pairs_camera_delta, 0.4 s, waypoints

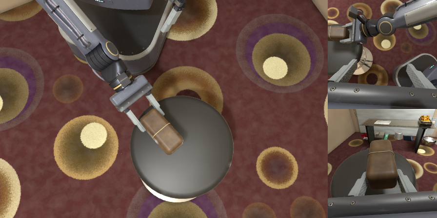R -37 32 844, 58 79 22, -76 62 -22, 60. L -30 -249 743, -42 54 73, -60 -77 23, 110. Camera 1446, -1 -27 -96

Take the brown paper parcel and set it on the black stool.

R: position x=+29 y=+33 z=+33 rotation rx=+2.0 ry=+3.5 rz=+5.1 grip=-6 | L: position x=+0 y=+0 z=+0
